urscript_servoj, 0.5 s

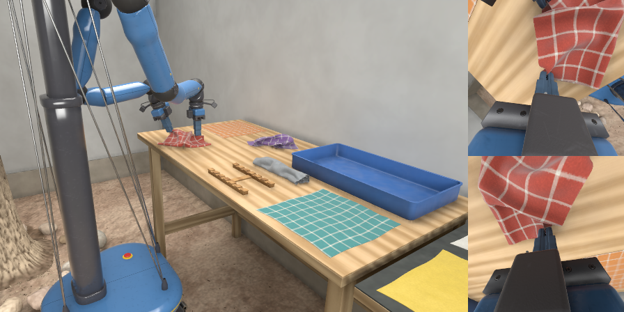R joints -42 27 64 -1 -91 -131, 468 130 42, 2 -1 -100, 12 99 -1, 3. L joints 1 -25 123 1 -77 -56, 358 215 55, 36 -2 -93, -77 -58 -28, 2. Torso joints 735. Base. Camera -262 -1316 478, 52 79 -32, 84 -54 1
servoj([-0.7366, 0.4787, 1.1186, -0.0210, -1.5901, -2.2891]) # right
rq_move(248) # right
servoj([0.0165, -0.4410, 2.1535, 0.0225, -1.3467, -0.9775]) # left
rq_move(249) # left
set_torso([0.735])
set_base([0.000, 0.000, 0.0000])

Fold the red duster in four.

servoj([-0.6845, 0.4242, 1.2807, -0.0030, -1.6370, -2.0899]) # right
rq_move(254) # right
servoj([-0.0205, -0.3827, 2.1939, -0.0438, -1.5364, -0.8761]) # left
rq_move(241) # left
set_base([0.000, 0.000, 0.0003])
